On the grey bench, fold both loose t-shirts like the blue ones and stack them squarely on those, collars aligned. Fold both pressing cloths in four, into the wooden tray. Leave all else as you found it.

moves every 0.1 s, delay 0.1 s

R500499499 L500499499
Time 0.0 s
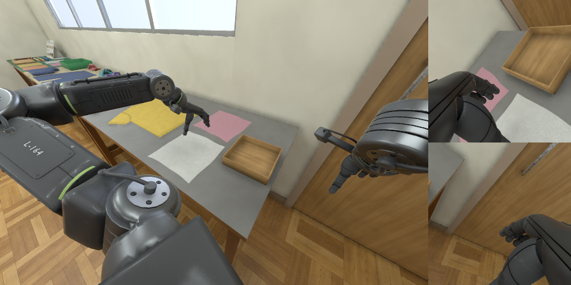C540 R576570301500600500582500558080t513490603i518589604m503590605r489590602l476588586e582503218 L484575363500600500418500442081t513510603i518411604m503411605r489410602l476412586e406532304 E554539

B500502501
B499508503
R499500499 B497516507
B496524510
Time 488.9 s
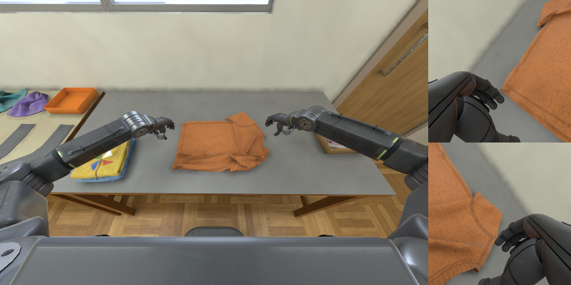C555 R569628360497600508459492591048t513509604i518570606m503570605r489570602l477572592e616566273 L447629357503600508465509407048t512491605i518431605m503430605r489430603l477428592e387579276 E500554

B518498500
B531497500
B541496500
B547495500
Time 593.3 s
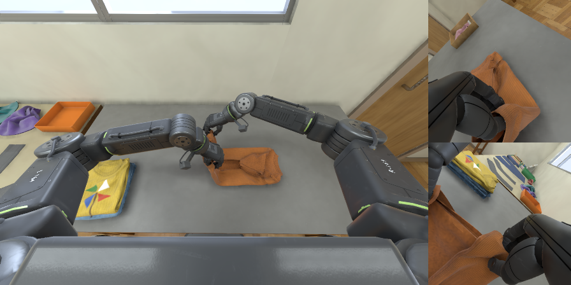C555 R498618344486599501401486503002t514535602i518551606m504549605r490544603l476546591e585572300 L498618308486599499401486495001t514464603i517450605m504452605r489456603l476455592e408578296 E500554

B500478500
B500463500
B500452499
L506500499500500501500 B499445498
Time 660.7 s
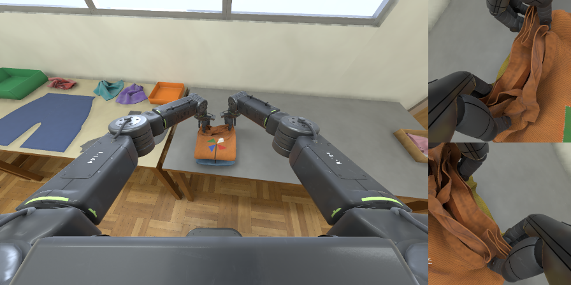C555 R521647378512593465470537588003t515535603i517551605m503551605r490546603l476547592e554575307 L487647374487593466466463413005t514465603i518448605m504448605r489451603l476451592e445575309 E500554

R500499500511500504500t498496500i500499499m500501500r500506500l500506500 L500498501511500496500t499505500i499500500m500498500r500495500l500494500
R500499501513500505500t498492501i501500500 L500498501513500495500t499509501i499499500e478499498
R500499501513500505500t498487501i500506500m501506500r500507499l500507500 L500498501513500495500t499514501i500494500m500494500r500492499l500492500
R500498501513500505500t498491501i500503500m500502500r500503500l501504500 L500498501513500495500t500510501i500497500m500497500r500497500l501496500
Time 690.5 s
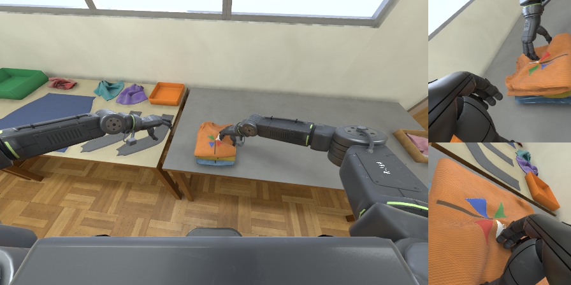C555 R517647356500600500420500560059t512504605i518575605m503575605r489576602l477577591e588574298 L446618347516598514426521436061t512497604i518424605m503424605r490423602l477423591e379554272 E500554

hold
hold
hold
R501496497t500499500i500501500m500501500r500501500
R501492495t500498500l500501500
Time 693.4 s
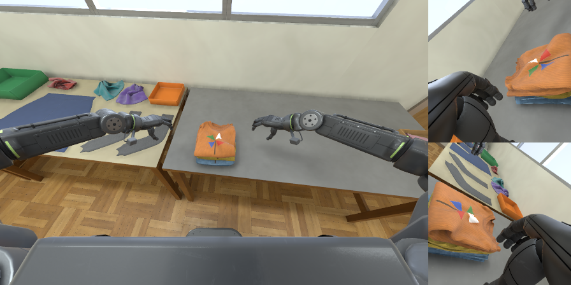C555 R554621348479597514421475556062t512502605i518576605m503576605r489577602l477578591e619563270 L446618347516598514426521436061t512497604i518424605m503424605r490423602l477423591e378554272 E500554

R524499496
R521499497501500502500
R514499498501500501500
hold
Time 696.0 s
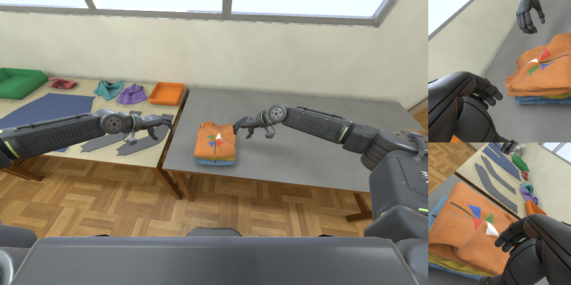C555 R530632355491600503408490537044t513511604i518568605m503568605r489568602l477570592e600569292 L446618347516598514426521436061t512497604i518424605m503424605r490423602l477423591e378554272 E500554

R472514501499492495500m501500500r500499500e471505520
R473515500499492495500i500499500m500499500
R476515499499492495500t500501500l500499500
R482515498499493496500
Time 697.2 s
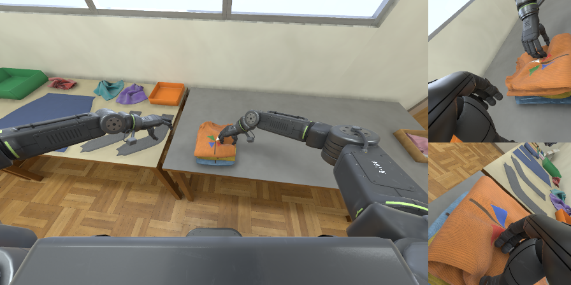C555 R517647354500600500402500520042t513512604i518567605m503567605r489567602l477569592e586576299 L446618347516598514426521436061t512497604i518424605m503424605r490423602l477423591e379554272 E500554

R501500489
R502500488
R501500488
R501500487
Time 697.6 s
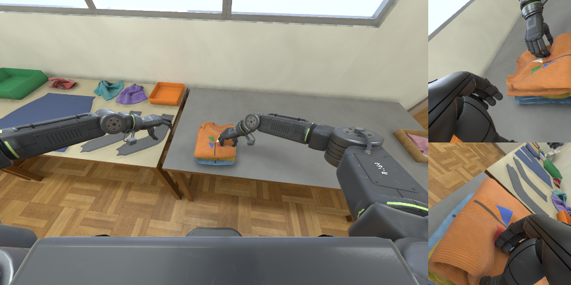C555 R518647351500600500402500519042t513512604i518567605m503567605r489567602l477569592e588576298 L446618347516598514426521436061t512497604i518424605m503424605r490423602l477423591e379554272 E500554

R501500487
R501500486
R500499486
R500499487
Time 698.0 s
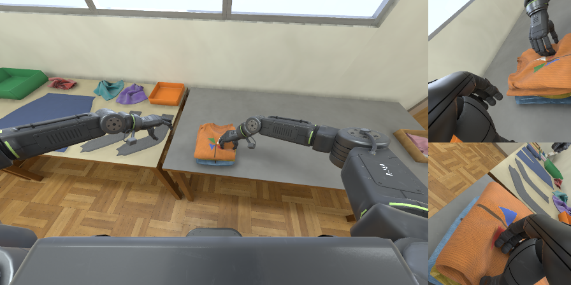C555 R518647347500600500402500519042t513512604i518567605m503567605r489567602l477569592e590575297 L446618347516598514426521436061t512497604i518424605m503424605r490423602l477423591e379554272 E500554

R500499488e504496499
R500500489
R500500490
R501500492
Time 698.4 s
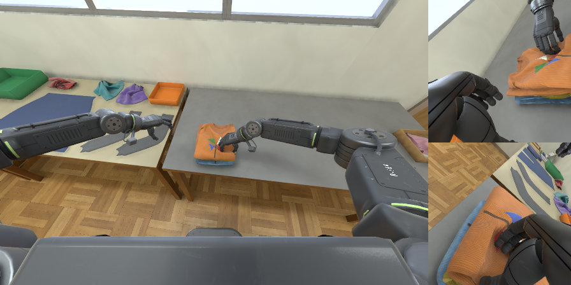C555 R518647343500600500402500519042t513512604i518567605m503567605r489567602l477569592e592574296 L446618347516598514426521436061t512497604i518424605m503424605r490423602l477423591e379554272 E500554

R501499495
hold
hold
hold
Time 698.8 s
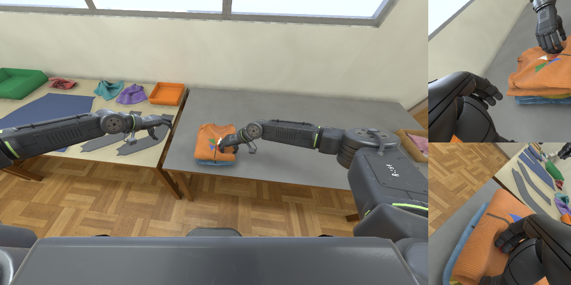C555 R518647342500600500402500519042t513512604i518567605m503567605r489567602l477569592e593574295 L446618347516598514426521436061t512497604i518424605m503424605r490423602l477423591e379554272 E500554

R499496501t500499500i500501500m500501500l500501500
R499493502r500501500
R499489504500501501500
R500486505500503501500
R502482506500505502500
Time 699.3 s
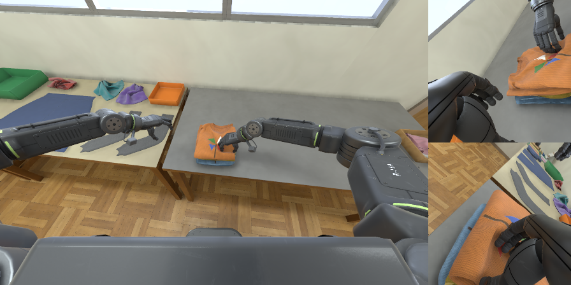C555 R517645343500600500402500520043t513511604i518567605m503567605r489568602l477569592e593573296 L446618347516598514426521436061t512497604i518424605m503424605r490423602l477423591e379554272 E500554

R503480507501507502500
R504480508501509503500
R505482510501510503500
R506484512501511503500
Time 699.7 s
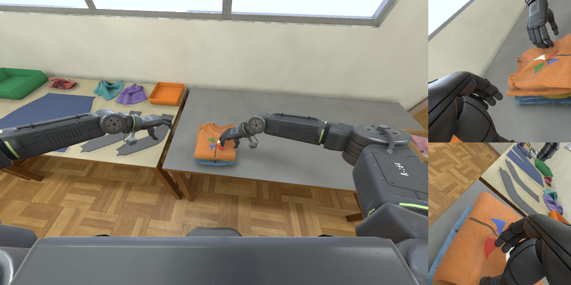C555 R518639346497600501404497528043t513511604i518568605m503567605r489568602l477569592e595570295 L446618347516598514426521436061t512497604i518424605m503424605r490423602l477423591e379554272 E500554

R507486513501512502500
R509487515501513502500e504490500
R511488516501514502500
R513489517501514502500
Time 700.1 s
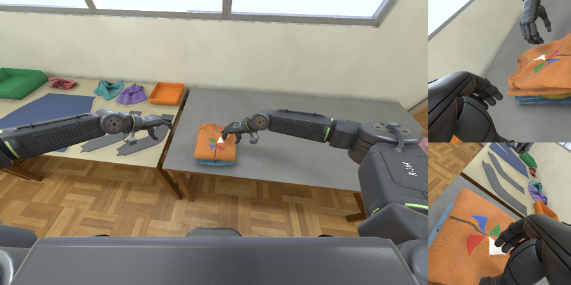C555 R520635350495600502409494541043t513511604i518568605m503567605r489568602l477569592e597568295 L446618347516598514426521436061t512497604i518424605m503424605r490423602l477423591e379554272 E500554

R513490518501514502500
R514492518501513502500
R514493518502512502500
R514495518502511501500
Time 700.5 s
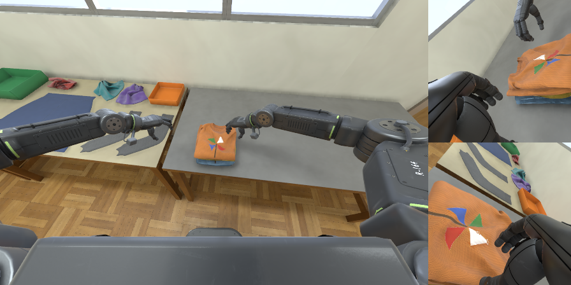C555 R525631358493600505418491556043t513511604i518568605m503567605r489568602l477569592e598565294 L446618347516598514426521436061t512497604i518424605m503424605r490423602l477423591e379554272 E500554

R513496517501510501500
R512497515501508501500
R510498512501507501500
R507499507
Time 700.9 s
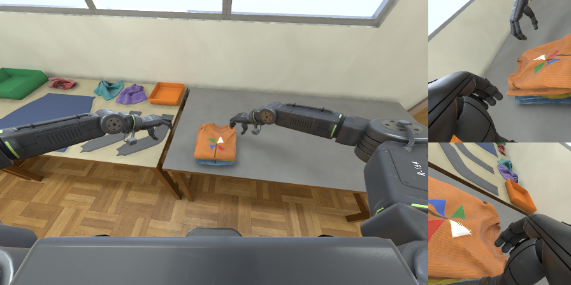C555 R529631363492600506423490563043t513511604i518568605m503567605r489568602l477569592e598565294 L446618347516598514426521436061t512497604i518424605m503424605r490423602l477423591e379554272 E500554

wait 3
R500499499
hold
L502500501500499500500
R500499500500501500500 L505500504500498500500
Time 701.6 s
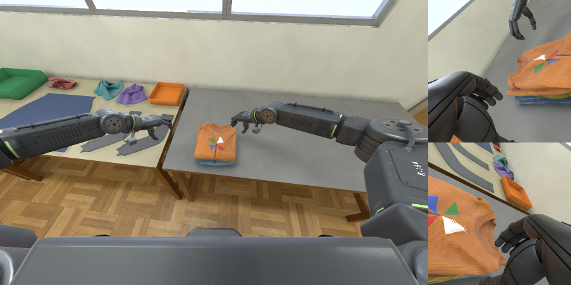C555 R530631364492599507425490565043t513511604i518568605m503567605r489568602l477569592e598565294 L446618347516598514426521436061t512497604i518424605m503424605r490423602l477423591e378554272 E500554

R499500501499502500500i500499500r500499500 L509500507500496500500m500501500r500501500
R499500502499503500500 L512501510499495500500
R499500503499504499500t500501500m500499500l500499500 L515502512499494501500t500499500i500501500l500501500
R499500503500504499500 L516502514499493501500m500501500e512498520
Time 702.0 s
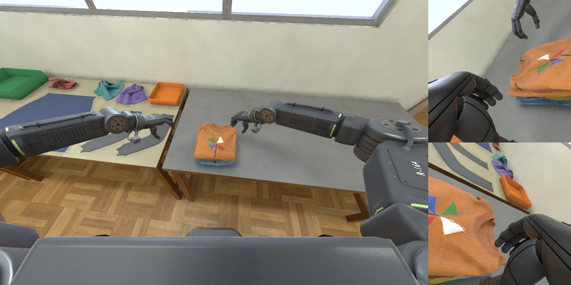C555 R530631365492600506426490567043t513511604i518567605m503567605r489567602l477569592e598565295 L449618350515598514429520433061t512497604i518424605m503424605r490424602l477423591e381554276 E500554

R498500504499504499500t500503500i500498500r500499500 L518502515499493501500t501497500r500501500e515499523
R498500504499505499500t500501500i500499500e493497506 L519503517499492501500t501492500i500504500m500502500
R498501504499505499500t500503500i500498500m500499500r500499500l500499500 L520504519499491501500t500497500i500501500m500501500r500502500l499498500
R498502504499505499500t500499500i500499500 L521505519499491501500t500501500i500501500m500502500
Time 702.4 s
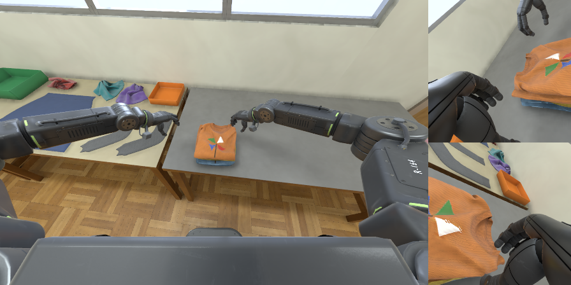C555 R529631366494600506429492570040t513513604i518566605m503567605r490567602l477568592e596565296 L453619354513598513434518428056t513494604i518426605m503425605r490425602l478427592e384553281 E500554

R498502504499505499500t500501500m500499500r500499500 L522505520500490501500t500502500i500501500m500502500r500502500l499500500
R498502504499506499500m500499500 L523506520499490502500l500500499
R498503504499506499500t500503500i500498500r500499500l500499500 L524506521499490502500t500497500m500501500r500502500l500502500
R498504504499506499500t500501500i500499500m500499500r500499500 L525506521499489502500t500492500i500503500m500501500r500502500
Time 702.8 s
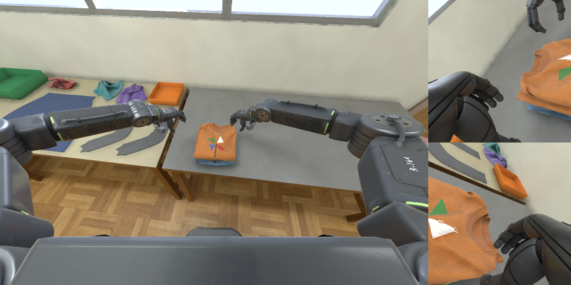C555 R528631368495600505434493574039t513514604i518565605m503566605r490566602l477568592e594564297 L460621361510599513442516421054t513494604i518427605m503427605r490427602l477426592e391557289 E500554

R497505504499506499500t500502500i500498500r500498500l500498500 L526508522499489501500t500498500i500501500r500502500
R497505504499506499500t500499500i500500499m500499500 L527508522498488501500t500494500i500504500m500503500l500501500
R497505504499507499500t500501500i500499500m500498500 L528509523498488501500t500501500i500501500m500501500r500502500l500501500
R497505505499507499500 L529509524497487502500t500502500i500501500m500502500
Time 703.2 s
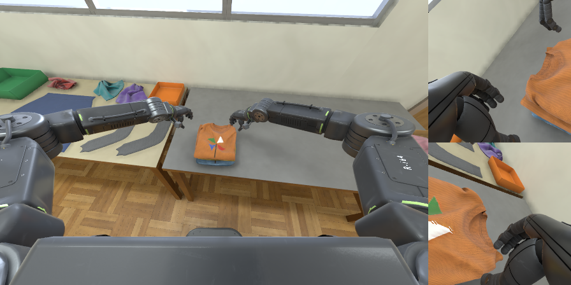C555 R528633370497600503439495579036t513515605i518563605m503565605r490564602l477566592e592565299 L469624369507599511452513414048t513489604i518430605m503429605r490429602l477427592e400561296 E500554

R497505504499506499500t500502500m500499500r500499500l500499500 L531510525497487502500t500502500i500501500m500502500r500502500l500501500
R497505504499506498500t500507499i500497500m500499500 L531510525496486502500e549508524
R497506504499506498500t500502500i500499500r500499500l500499500 L531511524496487501500t500498500m500501500l500502500e550507521
R497506504498506498500t500499500r500499500 L529512523497487501500t500499500i500501500m500501500r500501500l500501500
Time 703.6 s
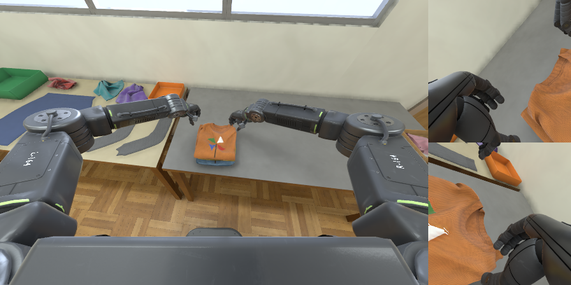C555 R527635371498600502445497583032t513518604i518562605m503563605r490563602l476565592e589566300 L478627377504600508465509407046t513490604i518431605m503431605r490431602l477429592e413564304 E500554

R497506504499506499500t500497500m500499500r500499500l500499500 L526513520497488502500t500497500i500502500r500501500l500501500
R497506503499506499500 L523514517497488502500t500493500i500504500m500502500
R497506502500505500500r500499500 L518514514497488502500t500498500i500501500m500501500r500501500l500501500
R497507502500505500500 L514515511497488501500t500501500m500501500r500501500
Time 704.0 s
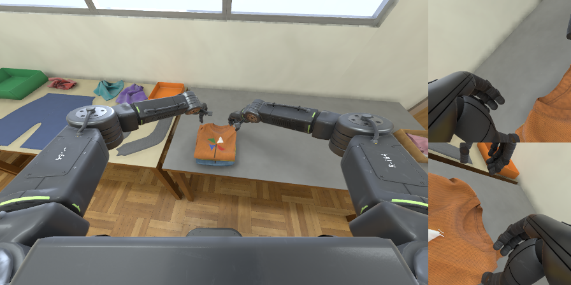C555 R526638373500600500451500587032t513517604i518562605m503562605r490562602l476564592e586568301 L487632384502600503478504402042t513487604i518433605m503432605r490432602l477430592e429567309 E500554

R497508502500504500500t500502500i500498500l500499500 L509515508497490501500m500501500r500501500l500501500
R496509502500504500500t500507499i500496499m500498499 L506517505496492501500r500501500
R497509502500504500500t500501500i500499500m500499500 L503518503495493501500i500501500m500501500r500501500l500501500
R497508501i500501500 L502519501495494501500
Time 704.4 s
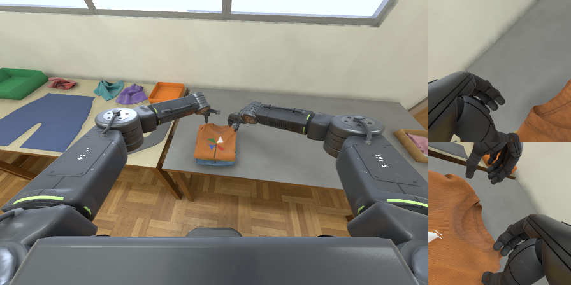C555 R525641374500600500455500589029t513519604i518560605m503561605r490562602l476563592e583570302 L491637388500600499490499400041t513487604i518433605m504433605r490433602l477431592e441570310 E500554

R498507500500503500500r500499500 L501519501495495500500m500501500r500501500
R498506500 L500517500496496500500
R499505500501502499500 L500513499497497500500t500499500i500501500r500503500l500503500
L500507497t500494500i500503500m500501500r500506500l500506500
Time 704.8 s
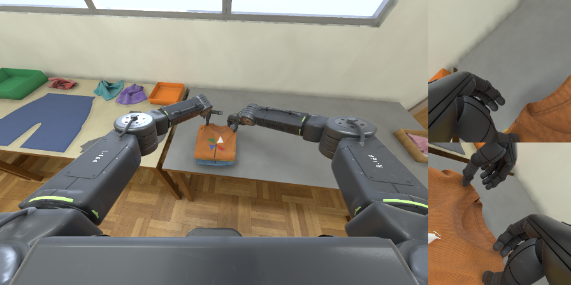C555 R524643375499600500458500591030t513518604i518561605m503561605r490561602l476563592e581571302 L492644389500600493497493400041t513487604i518434605m504434605r490434602l477432592e450574309 E500554

R499502499 L499502496t500498500i500502500m500502500r500502500l500502500
R499502499 L499500495i500501500m500501500r500504500l500504500
R499502499 Lt500496500i500503500m500502500r500504500l500504500
R499502499 L499499495t500498500i500502500m500502500r500503500l500502500
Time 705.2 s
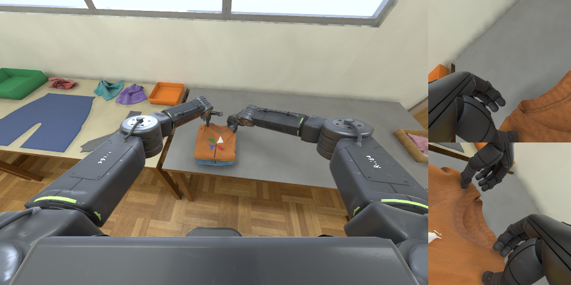C555 R524645375500600500459500591030t513518604i518561605m503561605r490561602l476563592e581572302 L492646388500600492498492400036t513485604i518436605m504436605r490438602l477436592e452575308 E500554

R500502498 L499499495t500496500i500505500m500505500r500505500l500504500
R500503498 L499499495t500496500i500505500m500505500r500503500
R500503498 L499499495t500496500i500505500m500505500r500505500l500505500
R499503499 L499499495t500496500i500505500m500505500
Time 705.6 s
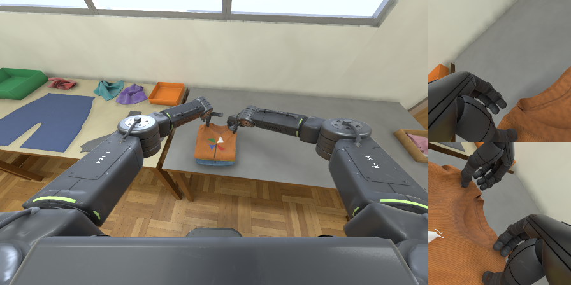C555 R524646375500600500459500591030t513518604i518561605m503561605r490561602l476563592e580573302 L492646387500600492498492400026t513480605i518442605m504441605r490444602l476441592e450575308 E500554

R499503499 Lt500496500i500505500m500505500r500505500l500505500
R499503499 L499498496t500495500i500505500m500505500
R500503498 L499498495i500505500m500505500r500505500l501505500
R500502498 Lt500495500i500505500m500505500
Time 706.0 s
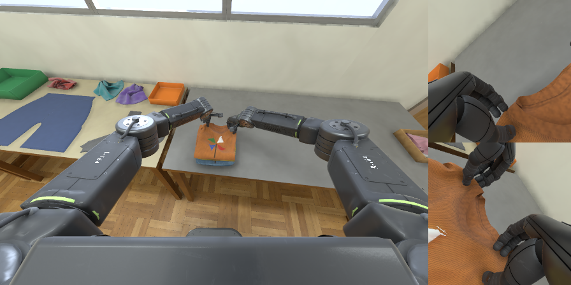C555 R524647375500600500459500591030t513518604i518561605m503561605r490561602l476563592e580574302 L492646387500600492498492400017t513476605i518447605m504446605r490448602l476446592e449575308 E500554

R500502498 L499499496t500495500i500506500m500505500r500506500l500505500
R500502499 Lt500495500i500506500m500505500r500506500l500505500
R499502499 Lt500495500i500506500m500505500r500506500l500505500
Lt500495500i500506499m500505500r500506499l500506500
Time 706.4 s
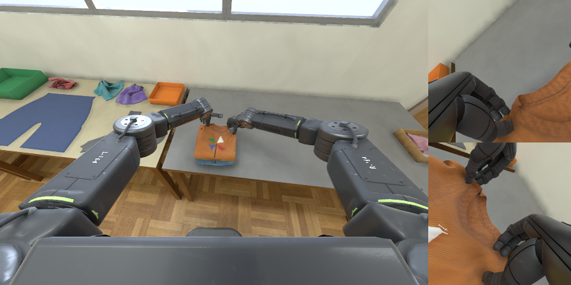C555 R524648375500600500459500591030t513518604i518561605m503561605r490561602l476563592e580574302 L492646386500600492498492400005t513471605i518453606m504452606r490454603l477452592e448575309 E500554

R499501498 L500499498t500495500i500507498m500506500r500506499l500506500
Lt500494500m500506500l500505500
Lt500493499m500507499
Lt500491497m500503498
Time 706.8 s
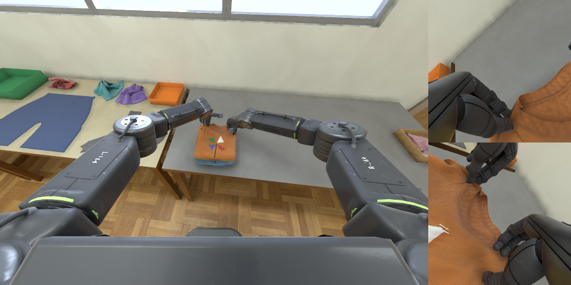C555 R524649375500600500459500591030t513518604i518561605m503561605r490561602l476563592e579575302 L492646386500600492498492400000t513469606i518457606m503457607r490461602l476458592e448575308 E500554

Lt501485495i498508497m500504497
Lt501482493i498510496m500504497
Lt501483494
hold
L498499498
L498499497
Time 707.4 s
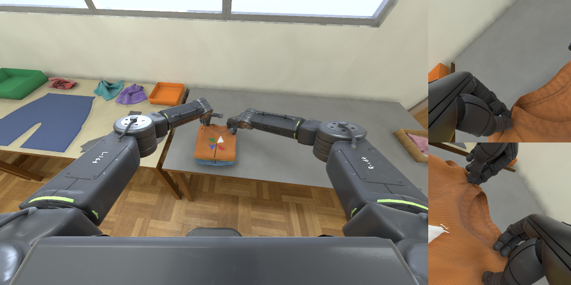C555 R524649375500600500459500591030t513518604i518561605m503561605r490561602l476563592e579575302 L492646386500600492498492400000t513467605i517458606m503459605r490462602l477460592e448575308 E500554

hold
hold
hold
R499500499 L498499499
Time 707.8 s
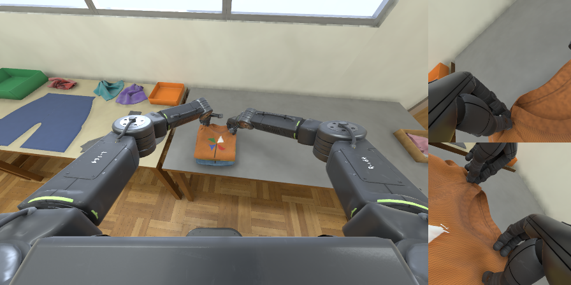C555 R524649375500600500459500591030t513518604i518561605m503561605r490561602l476563592e579575302 L491646385500600492498492400000t513467605i517458606m503459605r490462602l477460592e447575308 E500554

R499501500 L498499500501500500500
R498502500 L497499501502500500500
R498502500 L497499501503500500500
R497501501 L497499501503500500500
R497500502 L496499502504500500500
